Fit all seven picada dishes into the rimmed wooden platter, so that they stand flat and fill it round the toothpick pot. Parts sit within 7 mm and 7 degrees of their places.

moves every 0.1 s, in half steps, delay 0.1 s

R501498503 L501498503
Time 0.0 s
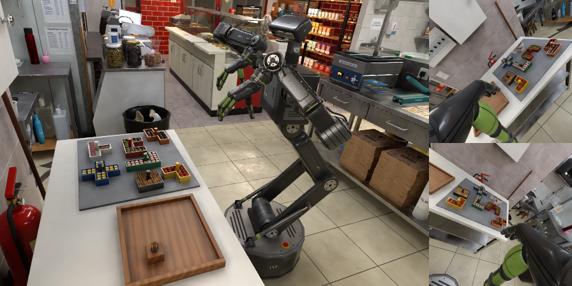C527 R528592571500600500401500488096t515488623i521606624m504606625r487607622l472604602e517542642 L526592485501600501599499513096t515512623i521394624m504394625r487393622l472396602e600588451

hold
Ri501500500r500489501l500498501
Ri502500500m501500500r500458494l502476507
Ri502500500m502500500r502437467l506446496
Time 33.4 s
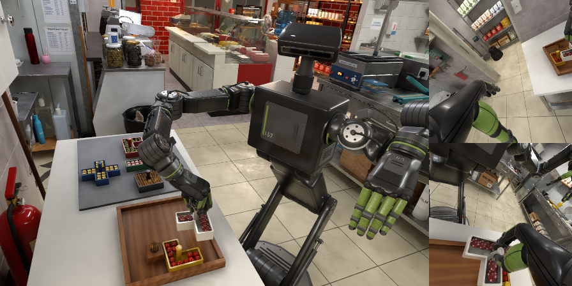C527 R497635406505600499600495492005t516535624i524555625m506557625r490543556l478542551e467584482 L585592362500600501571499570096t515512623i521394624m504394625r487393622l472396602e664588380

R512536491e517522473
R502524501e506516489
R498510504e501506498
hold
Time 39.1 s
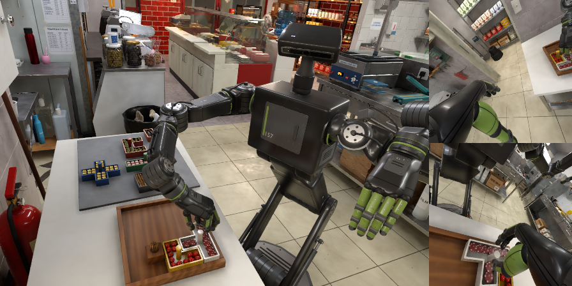C527 R498644405504600499600496499030t515524625i524569626m506569625r490541564l478540558e472592474 L585593362500600501571499570096t515512623i521394624m504394625r487393622l472396602e664588380

R454472614502534501500r500499501e438474635
R437490611503538499500e453488639
R412498593501540498500l500499501e470496625
R394498576501540498500e484498608
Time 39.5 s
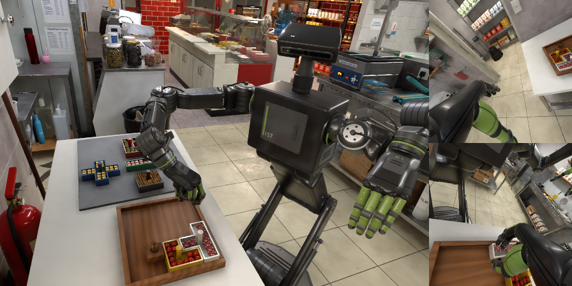C527 R486639428503600499596497474030t515524625i524569626m506569625r490540566l479540559e460587501 L584592362500600501571499570096t515512623i521394624m504394625r487393622l472396602e664588380

R391500577503538499500e493502596
R396500586504536502500e499498598
R404498596502532501500e505496594
R410498601502530501500e511498593
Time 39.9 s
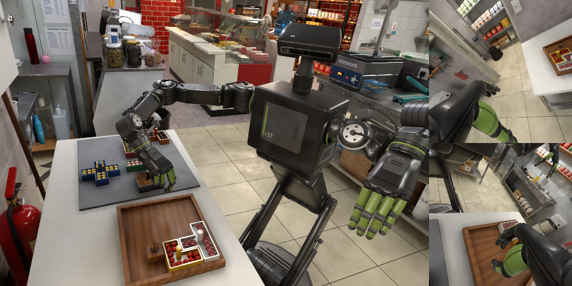C527 R463639445503600499585497448030t515524625i524569626m506569625r490540566l479539560e457587523 L584592362500600501571499570096t515512623i521394624m504394625r487393622l472396602e664588380

R417500605502528501500e517500589
R424500609502526501500e522498585
R432498616502526501500
R441498620502526501500
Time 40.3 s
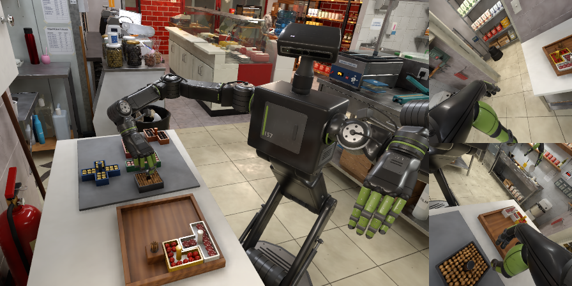C527 R446639468502600499573497431030t515524625i524569626m506569625r490540566l479539560e461586543 L584592362500600501571499570096t515512623i521394624m504394625r487393622l472396602e664588380

R450498625502526501500
R458498627502526501500
R466500628502526501500
R474500630502526501500
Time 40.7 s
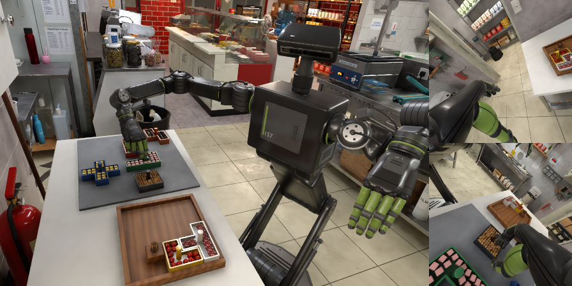C527 R435639495502600499557498418030t515524625i524569626m506569625r490540566l479539560e469586561 L584592362500600501571499570096t515512623i521394624m504394625r487393622l472396602e664588380

R485498631502526501500
R493500633502526501500
R502500633500528500500
R511500634500530500500e573500563
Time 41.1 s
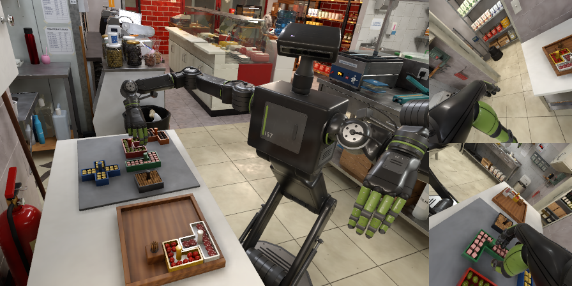C527 R432640523501600499540499409030t515524625i524569626m506569625r490540566l479539560e481585576 L584592362500600501571499570096t515512623i521394624m504394625r487393622l472396602e664588380

R519500631502532501500e580504558 Le499500502
R530502628502536501500e585504553
R538504626502540501500
R533506619502538501500
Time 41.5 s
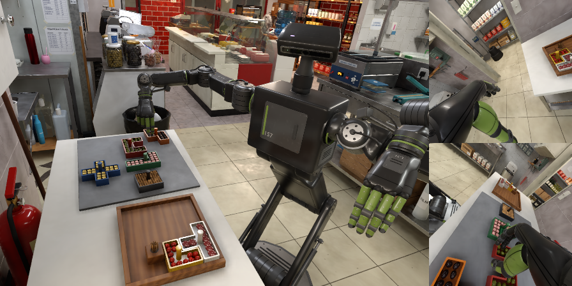C527 R437640551500600499516499401030t515524625i524569626m506569625r490540566l479539560e498586589 L584592363500600501571499570096t515512623i521394624m504394625r487393622l472396602e664588380

R512502607502534501500
R493502583500526500500
R487502552501518498500
R487502527503510499500
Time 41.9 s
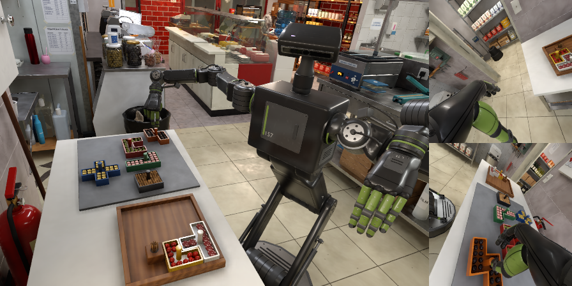C527 R440641572500600499493499400030t515524625i524569626m506569625r490540566l479539560e510585594 L585592363500600501571499570096t515512623i521394624m504394625r487393622l472396602e664588380

hold
hold
R501496498
hold
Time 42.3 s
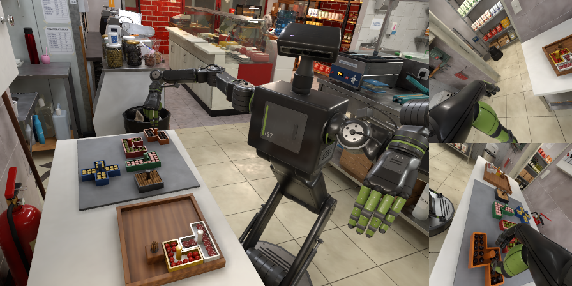C527 R439642575500600500490500401030t515524625i524569626m506569625r490540566l479539560e510585594 L585592363500600501571499570096t515512623i521394624m504394625r487393622l472396602e664588380

R499504497
R498520492
R497532489
R498538492
